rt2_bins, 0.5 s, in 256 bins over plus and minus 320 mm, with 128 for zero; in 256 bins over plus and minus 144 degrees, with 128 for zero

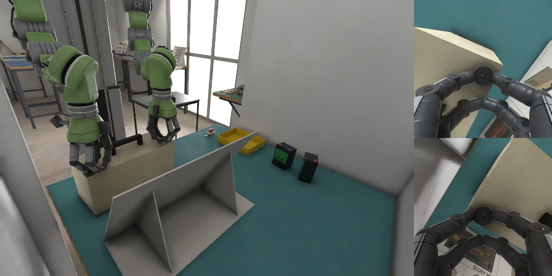R 552 -226 164, 0 0 -100, -62 79 0, 21, tips 19 -18 147, 18 20 146, -18 5 142, -18 -6 142. L 530 8 164, 0 -1 -100, 90 43 0, 19, tips 17 18 145, 18 -17 145, -18 -5 140, -18 5 140. Base. Camera 1060 -357 494, -59 67 -45, 72 69 7

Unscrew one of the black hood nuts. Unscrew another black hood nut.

0 121 130 128 128 128 185 242 128 129 128 128 128 128 128 128 128 128 129 128 131 135 128 128 128 185 247 128 128 128 128 128 128 128 128 129 128 128 129 128 128 128
